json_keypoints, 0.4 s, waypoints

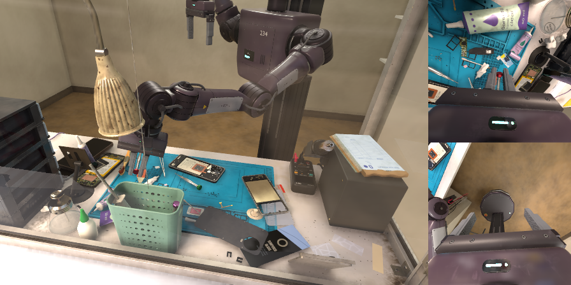R 362 -66 316, 0 0 -100, 0 -100 0, 110. L 741 216 59, 24 -15 -96, 83 -49 28, 14. Camera 922 775 494, -52 -68 -52, -81 59 5
{"right": {"points": [362.6, -65.7, 436.4, 362.4, -0.8, 316.4, 362.4, -130.8, 316.5]}, "left": {"points": [712.8, 233.5, 174.7, 755.3, 207.5, 64.2, 727.4, 224.0, 54.7]}}

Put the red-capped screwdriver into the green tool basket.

{"right": {"points": [362.8, -65.0, 436.2, 362.7, -0.2, 316.2, 362.8, -130.2, 316.3]}, "left": {"points": [677.4, 301.5, 193.2, 733.4, 251.0, 99.4, 722.9, 264.2, 88.2]}}
